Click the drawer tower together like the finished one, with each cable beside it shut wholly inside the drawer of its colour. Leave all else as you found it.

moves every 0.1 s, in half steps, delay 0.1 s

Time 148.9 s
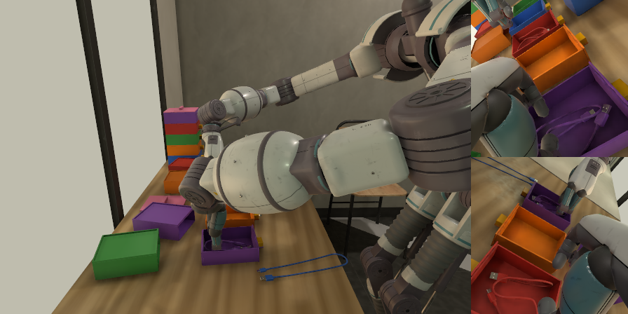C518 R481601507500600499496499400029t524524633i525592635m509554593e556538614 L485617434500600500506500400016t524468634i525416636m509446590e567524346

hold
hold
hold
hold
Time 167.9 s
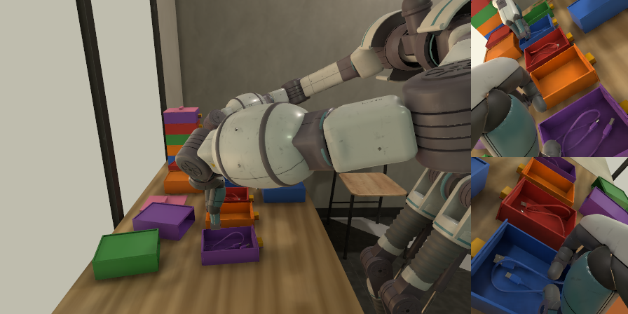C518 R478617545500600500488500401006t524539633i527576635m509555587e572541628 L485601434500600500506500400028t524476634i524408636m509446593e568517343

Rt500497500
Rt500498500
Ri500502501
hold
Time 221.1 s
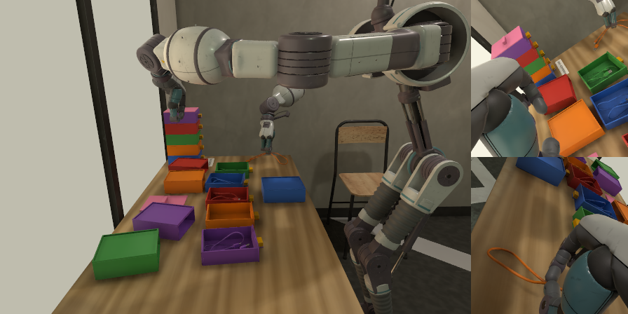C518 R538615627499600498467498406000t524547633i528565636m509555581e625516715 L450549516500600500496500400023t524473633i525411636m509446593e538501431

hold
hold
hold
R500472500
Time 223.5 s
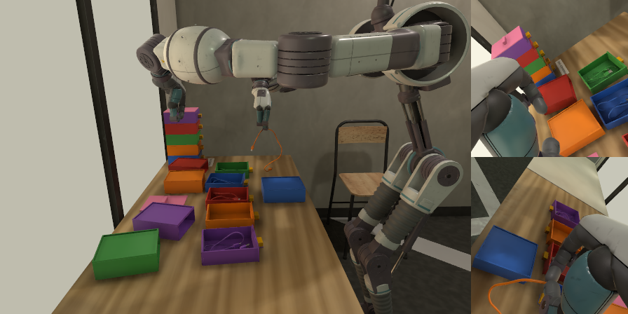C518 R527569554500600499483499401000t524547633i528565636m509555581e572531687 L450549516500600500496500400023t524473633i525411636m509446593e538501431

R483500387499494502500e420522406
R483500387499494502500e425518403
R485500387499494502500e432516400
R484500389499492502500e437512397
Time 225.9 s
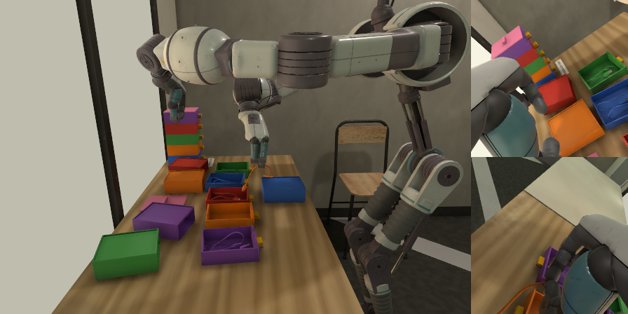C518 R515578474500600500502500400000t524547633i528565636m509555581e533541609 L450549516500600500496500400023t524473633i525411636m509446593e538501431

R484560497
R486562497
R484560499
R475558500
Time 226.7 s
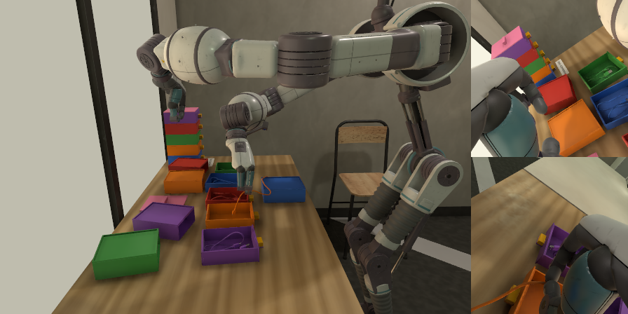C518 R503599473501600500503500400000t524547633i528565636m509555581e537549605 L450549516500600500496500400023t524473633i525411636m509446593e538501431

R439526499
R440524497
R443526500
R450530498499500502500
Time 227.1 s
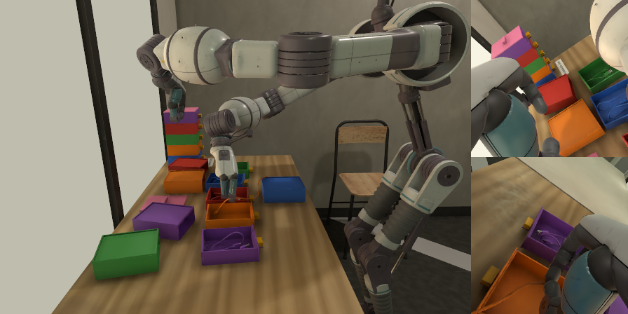C518 R491605473501600500503500400000t524547633i528565636m509555581e537550600 L450549516500600500496500400023t524473633i525411636m509446593e538501431

R454532499e500500475
R458532499e500498475
R466532499
R479532499
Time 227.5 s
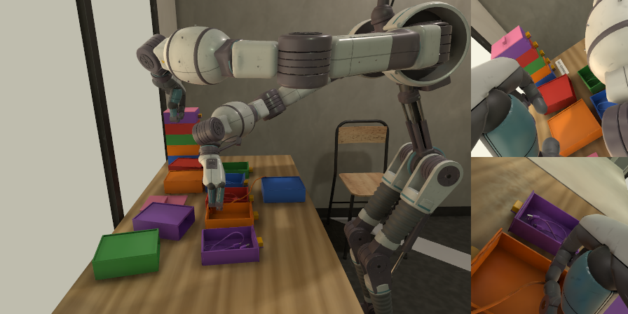C518 R481612473500600500503500400000t524547633i528565636m509555581e537550593 L450549516500600500496500400023t524473633i525411636m509446593e538501431

R490530499
R496530501
R500532500
R500530500
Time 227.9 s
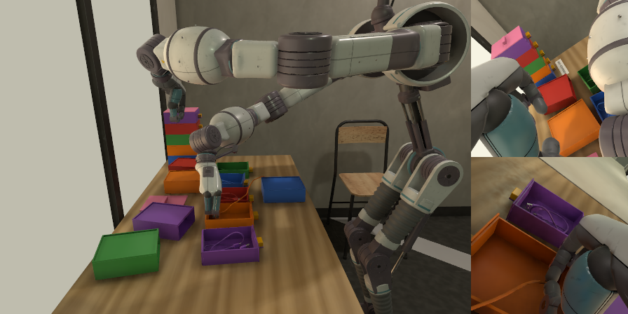C518 R479618473500600500502500400000t524547633i528565636m509555581e538552590 L450549516500600500496500400023t524473633i525411636m509446593e538501431

R500518500
R500504500
R500492500t500502499i500497498m500500501
R500482500m500500503
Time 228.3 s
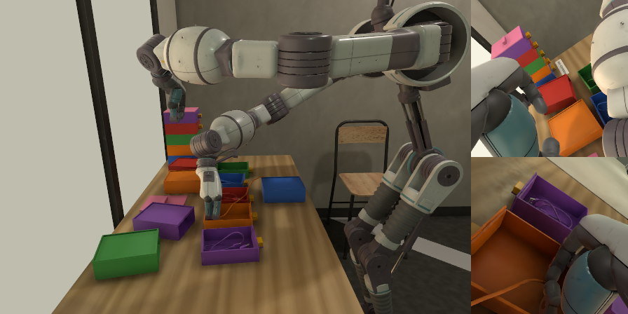C518 R479621473500600500502500400000t524547633i528565636m509555581e540554589 L450549516500600500496500400023t524473633i525411636m509446593e538501431

R500476500
R500476500
Rm500499502
R500494500t500501499
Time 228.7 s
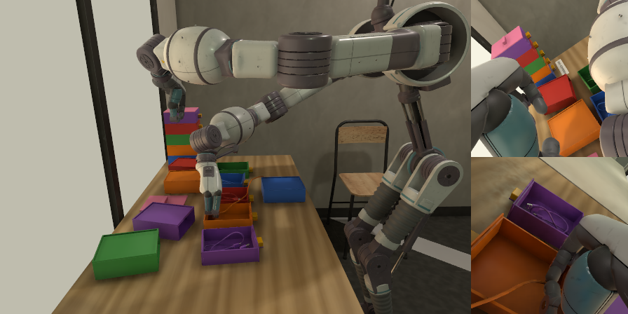C518 R479617473500600500502500400000t524547633i528565636m509555584e539552590 L450549516500600500496500400023t524473633i525411636m509446593e538501431

Rt500497500i500503499m500500502
R500500500t500490501i499512500m500501504
Rt500486501i498519500m500501505
Rt500488501i498516500m500500507
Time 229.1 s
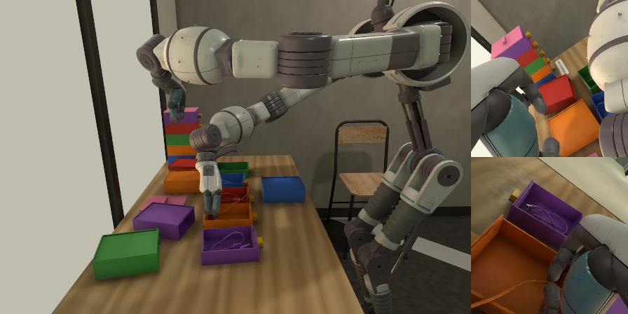C518 R479617473500600500502500400002t524541634i527572636m509555587e538552590 L450549516500600500496500400023t524473633i525411636m509446593e538501431

Rt500493499
hold
hold
Rt500499500
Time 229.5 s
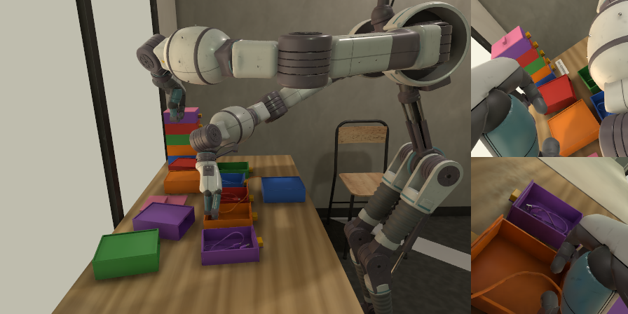C518 R479617473500600500502500400017t524532633i526584635m509555593e538552590 L450549516500600500496500400023t524473633i525411636m509446593e538501431

hold
Rt500499501
Ri500501500
hold
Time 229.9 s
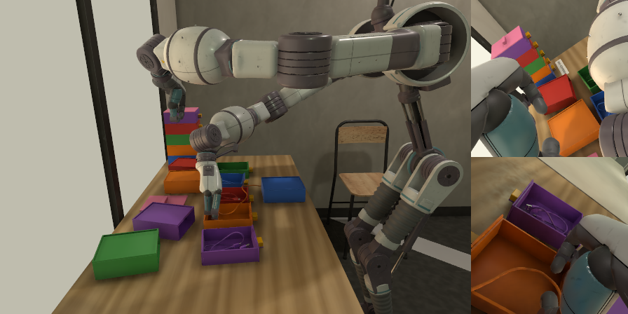C518 R479617473500600500502500400017t524532633i526584635m509555593e538552590 L450549516500600500496500400023t524473633i525411636m509446593e538501431

hold
hold
hold
hold
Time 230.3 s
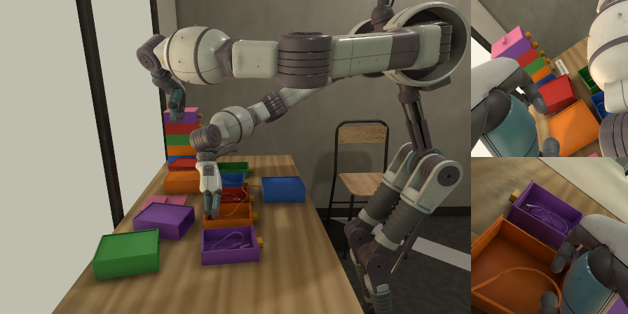C518 R479617473500600500502500400018t524532634i526585635m509555593e538552590 L450549516500600500496500400023t524473633i525411636m509446593e538501431

Ri499501500
hold
hold
hold
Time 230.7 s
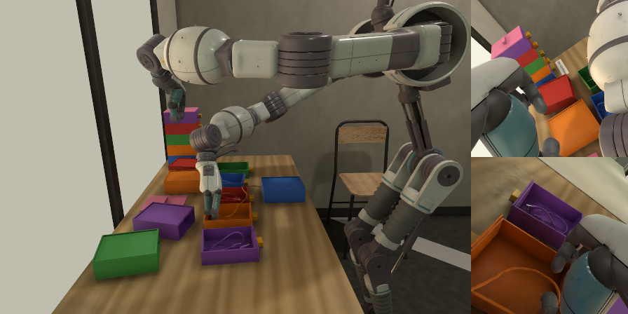C518 R479617473500600500502500400018t524532634i525585635m509555593e538552590 L450549516500600500496500400023t524473633i525411636m509446593e538501431

hold
hold
hold
Rt500500499
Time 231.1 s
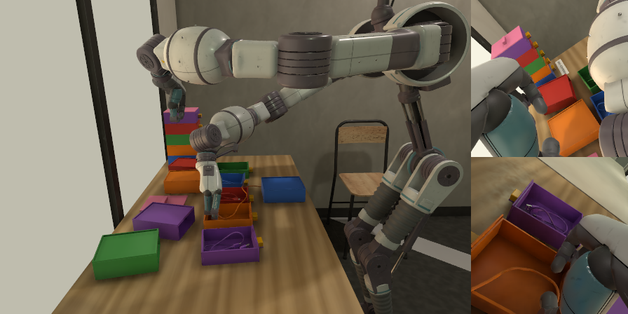C518 R479617473500600500502500400018t524532634i525585635m509555593e538552590 L450549516500600500496500400023t524473633i525411636m509446593e538501431

hold
hold
Rt500499500
hold
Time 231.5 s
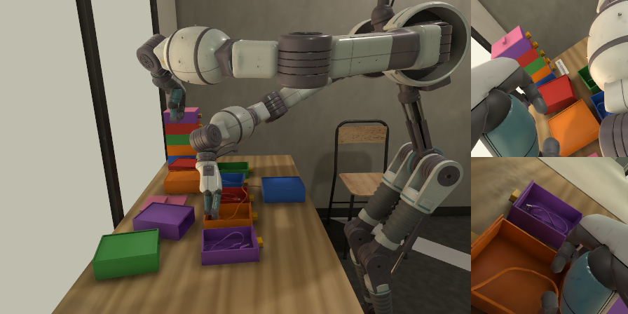C518 R479617473500600500502500400018t524532633i525585635m509555593e538552590 L450549516500600500496500400023t524473633i525411636m509446593e538501431

hold
hold
Rt500500501
Ri499500500
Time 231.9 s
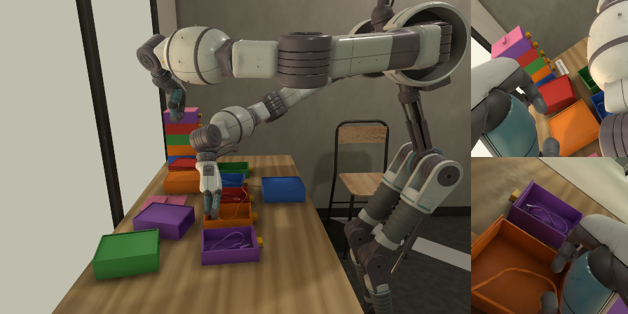C518 R479617473500600500502500400018t524531633i525585635m509555593e538552590 L450549516500600500496500400023t524473633i525411636m509446593e538501431

hold
hold
hold
hold
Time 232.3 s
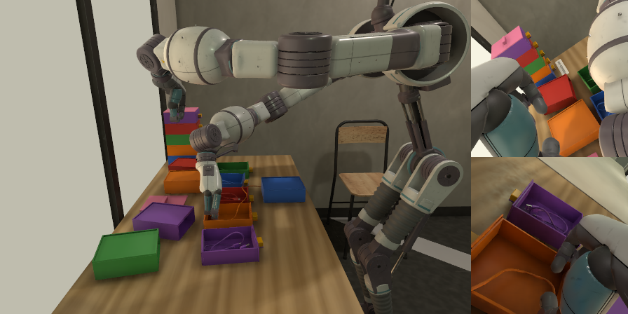C518 R479617473500600500502500400018t524531634i525585635m509555593e538552590 L450549516500600500496500400023t524473633i525411636m509446593e538501431

hold
hold
hold
Ri500499500
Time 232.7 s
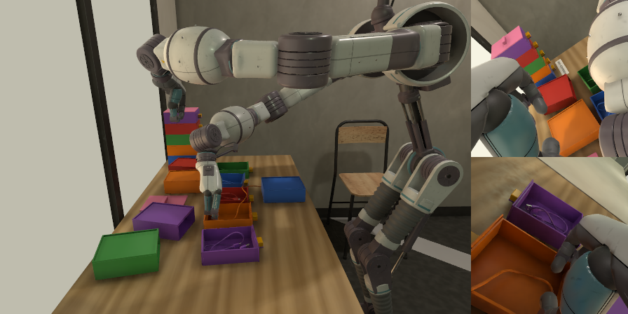C518 R479617473500600500502500400018t524531634i525585635m509555593e538552590 L450549516500600500496500400023t524473633i525411636m509446593e538501431

R500496500t499497499i499503500
R500482500t500495500i499505500
R498466499t500496500e489480509
R500450500i500502500
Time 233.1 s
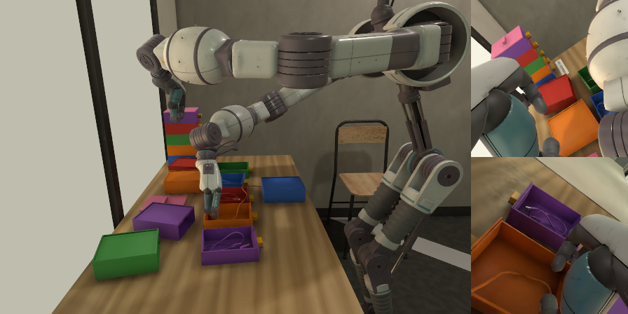C518 R479614472500600500502500400023t524528633i525588635m509555593e538551591 L450549516500600500496500400023t524473633i525411636m509446593e538501431

R506440508t500503500i500496500
R518432521t500505500
R535436541i500495500
R551448561t500503500i500497500e500490590
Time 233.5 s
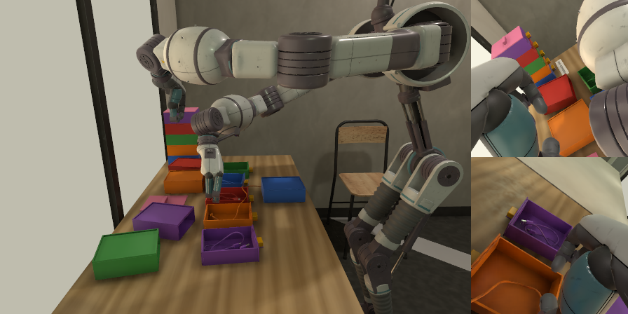C518 R482601475499600500502500400020t524530633i525586635m509555593e535547596 L450549516500600500496500400023t524473633i525411636m509446593e538501431

R560462575t500498500i500499500e506494601
R561468575t500500499i500497499m500500498
R558472568t500500499i500499500m499500500
R546478553t501500500i500499500
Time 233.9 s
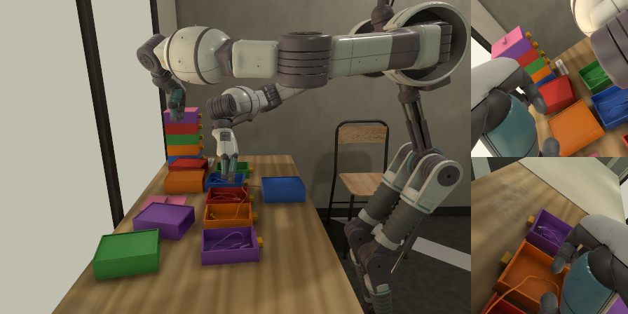C518 R494593490499600500502500400017t524531633i526583635m509555592e536545616 L450549516500600500496500400023t524473633i525411636m509446593e538501431

R532486536t500501500i500501500m500500501
R517494518i500501500
hold
hold
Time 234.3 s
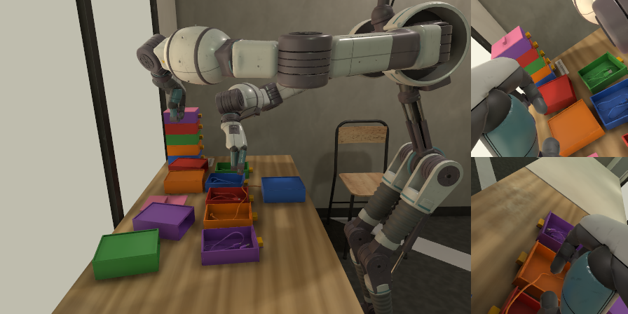C518 R500590497499600500502500400016t524532633i526583635m509555593e539545626 L450549516500600500496500400023t524473633i525411636m509446593e538501431

hold
hold
R502500507500512500500
R503502516500526500500
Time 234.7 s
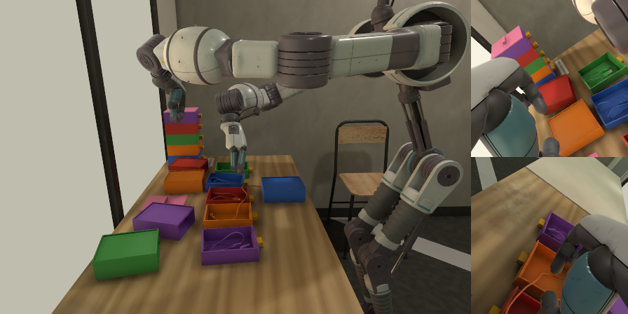C518 R500590497500600500502500400016t524532633i526583635m509555593e538545626 L450549516500600500496500400023t524473633i525411636m509446593e538501431

R505504523500534500500
R506504525500538500500
R507504523500538500500
R506504525500538500500e515508532
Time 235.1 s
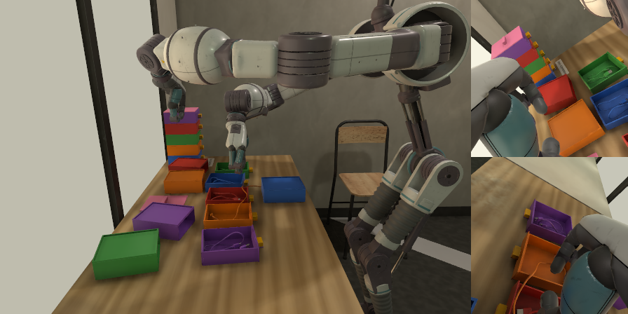C518 R501591501500600500477500403016t524532633i526583635m509555593e541547632 L450549516500600500496500400023t524473633i525411636m509446593e538501431

R507502523500538500500
R506504525502540501500
R507504523501540503500
R507504523501538503500
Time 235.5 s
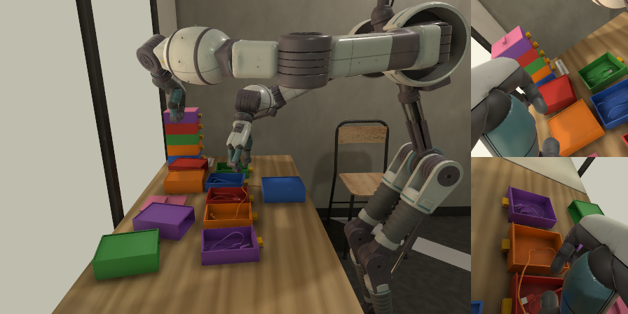C518 R502591506500600500450500413016t524532633i526583635m509555593e545550638 L450549516500600500496500400023t524473633i525411636m509446593e538501431

R506502525500538500500
R507504523500538500500
R505504523502538501500
R507504523502538501500
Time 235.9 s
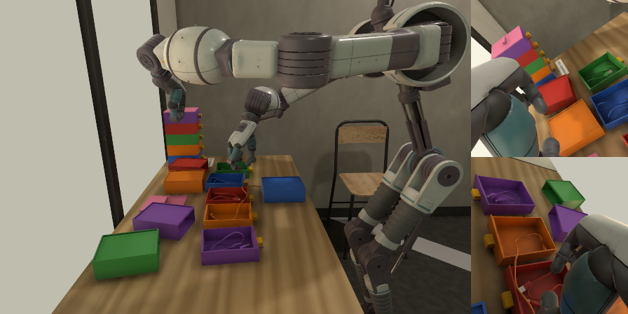C518 R504592512500600499428500430016t524532633i526583635m509555593e549555641 L450549516500600500496500400023t524473633i525411636m509446593e538501431

R507502523502538501500
R506504525502540501500e509516497
R507504523502540501500
R507504523502538501500
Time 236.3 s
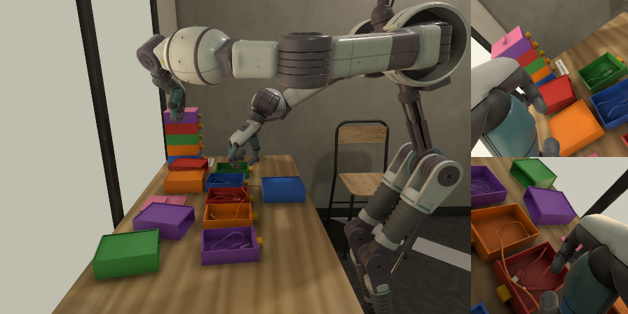C518 R505593517500600499411500454016t524532633i526583635m509555593e552559641 L450549516500600500496500400023t524473633i525411636m509446593e538502431

R507504523502538501500
R507502523502538501500
R507504523503538499500
R508504521503536499500e504514482
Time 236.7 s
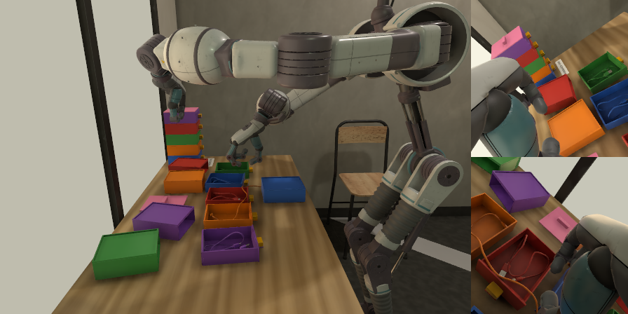C518 R506593522500600499402500480016t524532633i526583635m509555593e554564639 L450549516500600500496500400023t524473633i525411636m509446593e538501431

R506504521502534501500e501510484
R504502518502528501500
R503504509503518499500
R501500503
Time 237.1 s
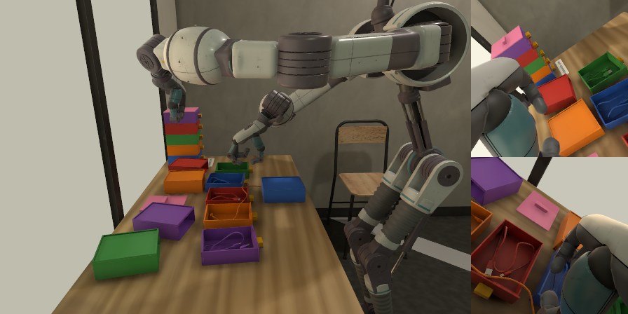C518 R507594526500600499400500503016t524532633i526583635m509555593e556567637 L450549516501600500496500400023t524473633i525411636m509446593e538502431

hold
hold
R492520493t500503500i500497500
R482540485502498501500t500504500i500495500
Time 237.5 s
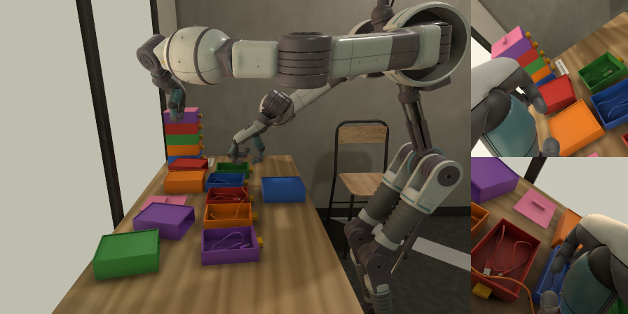C518 R507594526500600500400500504016t524532633i526583635m509555593e556567636 L450549516500600500496500400023t524473633i525411636m509446593e538501431

R477554480
R473556480t500503500i501495500
R480550485e504508487
R489540490t500502500i500498500
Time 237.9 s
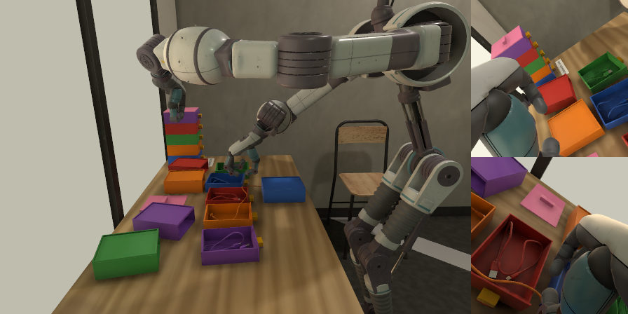C518 R502605522501600501400501504009t524537633i526577635m509555593e556570632 L450549516500600500496500400023t524473633i525411636m509446593e538501431

R495532496499500502500t500502500
R501534498t500502500
R499530502t500499500i500499500m500500499
R499526502t500501499i500497499m500500497
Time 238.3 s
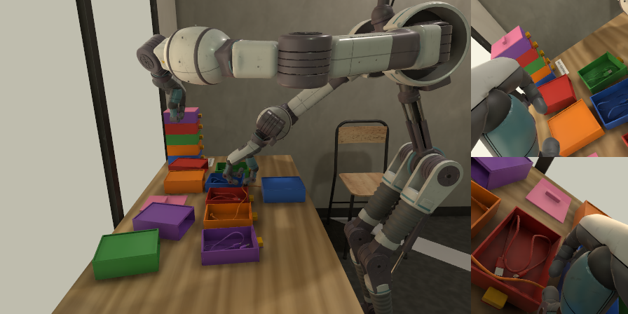C518 R501612521500600501400500504006t524539633i526576635m509555593e558572631 L450549516500600500496500400023t524473633i525411636m509446593e538501431

R500518500t500499500i500500501m500499500
Rt500502500i500501500m500500501
Rt500501501
Ri500499501
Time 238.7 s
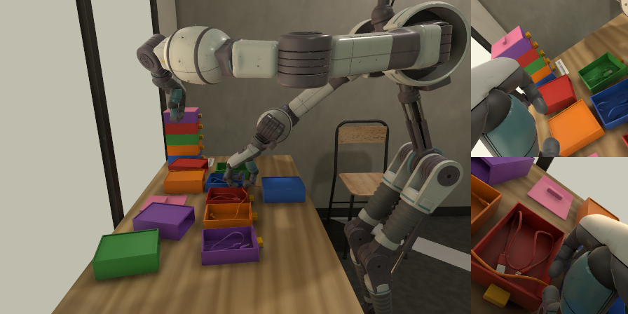C518 R501615521500600500400500504005t524540632i527575635m509554593e559573631 L450549516500600500496500400023t524473633i525411636m509446593e538501431

Rt500504501i500496501
Rt500504501
Rt500504500i501495500
Rt500504500i501496501
Rt500504500i501496501
